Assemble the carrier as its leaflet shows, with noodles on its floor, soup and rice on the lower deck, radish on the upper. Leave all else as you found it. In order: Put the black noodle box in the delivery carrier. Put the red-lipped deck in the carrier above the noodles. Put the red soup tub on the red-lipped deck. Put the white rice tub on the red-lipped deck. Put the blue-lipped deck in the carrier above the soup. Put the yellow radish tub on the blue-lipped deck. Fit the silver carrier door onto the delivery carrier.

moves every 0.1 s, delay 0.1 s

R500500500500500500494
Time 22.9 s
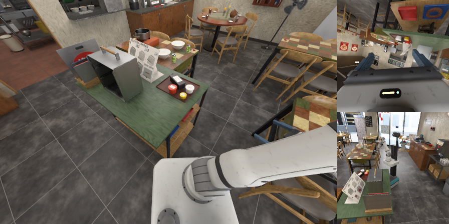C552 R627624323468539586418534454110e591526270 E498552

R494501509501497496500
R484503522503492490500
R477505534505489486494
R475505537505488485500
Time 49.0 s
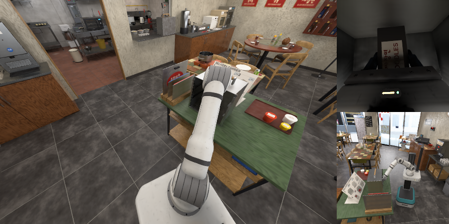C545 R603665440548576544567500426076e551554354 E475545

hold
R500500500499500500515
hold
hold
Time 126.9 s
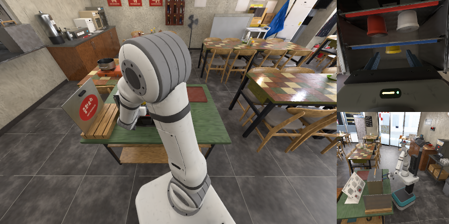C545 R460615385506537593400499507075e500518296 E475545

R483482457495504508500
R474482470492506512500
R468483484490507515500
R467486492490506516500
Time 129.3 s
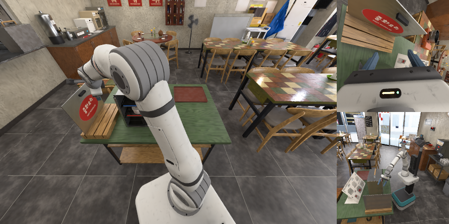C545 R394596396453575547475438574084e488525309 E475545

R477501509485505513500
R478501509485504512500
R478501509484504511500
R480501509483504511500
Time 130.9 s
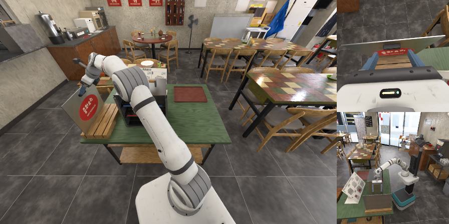C545 R372598405432574501502500600084e473547334 E475545

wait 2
R494507497
R487513495500500501500
R484517495
R486515498
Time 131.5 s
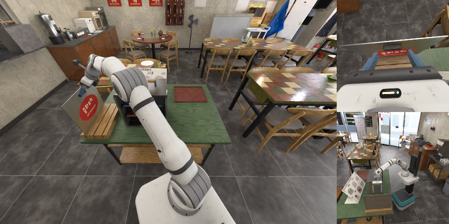C545 R369601404432573501502500600084e471549335 E475545

R489512499
R490510500
R494507500
hold
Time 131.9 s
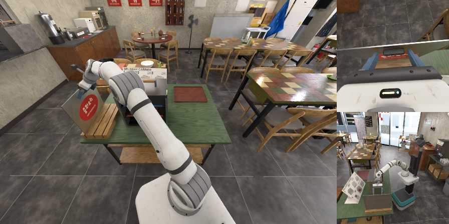C545 R364606404432573501502500600084e468553336 E475545

hold
R500499500501500500464
hold
R500500500500500500500
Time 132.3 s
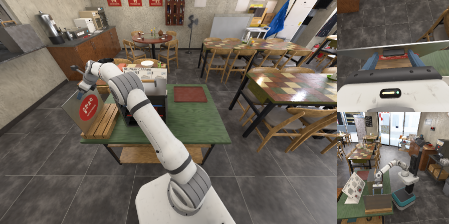C545 R364606404432573502502499600084e468552335 E475545

hold
hold
hold
hold
hold
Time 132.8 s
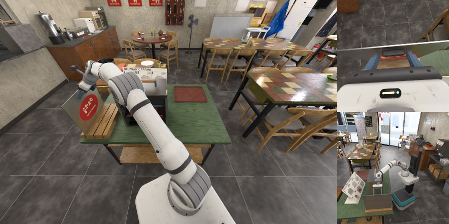C545 R364606404432573502502499600067e468553336 E475545

hold
hold
hold
hold
R500489498
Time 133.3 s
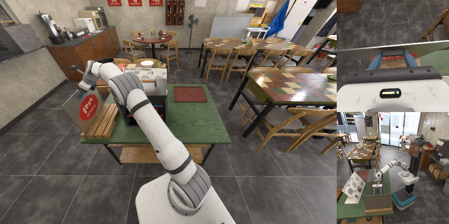C545 R364606404432573502502499600060e468553336 E475545

R500478498
R501465498
R504458499
R506453497501503501500
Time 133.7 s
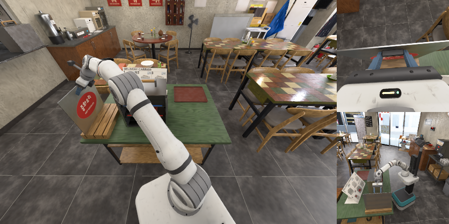C545 R365596403432574501502500600060e468551335 E475545

R508448494501507501500
R509444490500511502500
R512443488500513501500
R514444487500514501500
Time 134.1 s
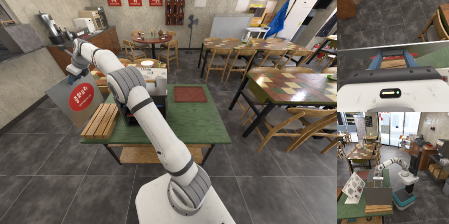C545 R368575400434574511515500599060e472543328 E475545

R516445485501515501500
R518445484500516501500
R521447483500517501500
R523449482500517501500
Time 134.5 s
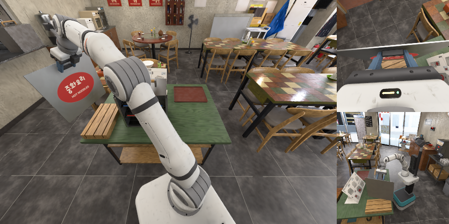C545 R375554394438575525538500593060e478533318 E475545

R526450480501517501500
R528451478501518501500
R530454478500518501500
R534458480500519501500
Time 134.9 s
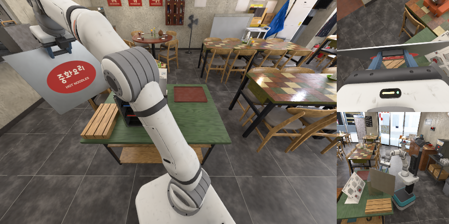C545 R386536386447575540560499580060e485526308 E475545

R537462484500519501500
R542467488501519501500
R546473491500518501500
R552480497500519501500
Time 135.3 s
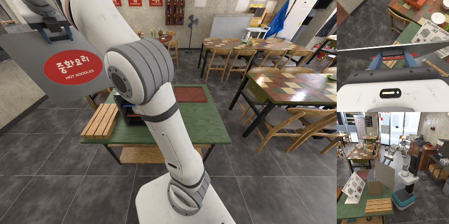C545 R403523380460575553579500561060e494520300 E475545

R556487501500519500500
R559494505501519500500
R560500506500519500500
R561504507500519500500
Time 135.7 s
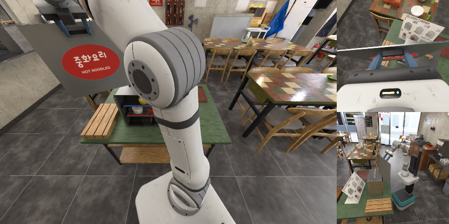C545 R426520382475575562593500537060e506516292 E475545

R560508507499519500500
R559512507500518500500
R557515506500518500500
R551515505500516499500
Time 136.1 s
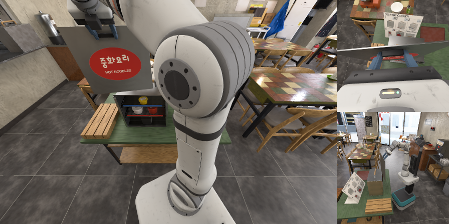C545 R449525384491575566599501512060e516514285 E475545

R541513504499513499500
R526508503499508500500
R513503501
R503500500
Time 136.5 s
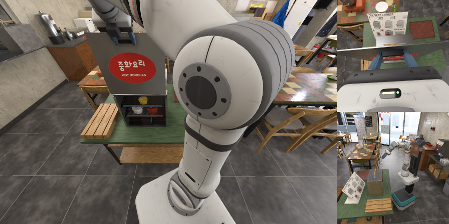C545 R461529386500576565600501499060e520513281 E475545

R500499500501500499500
R500499500
hold
hold
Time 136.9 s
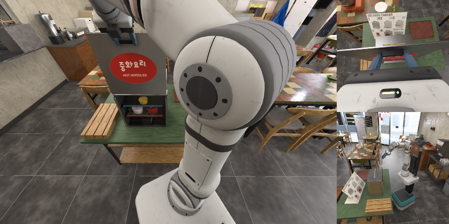C545 R461530386500576565600500499060e520513281 E475545

hold
R501503499
R501509499
R502512500
R501510501
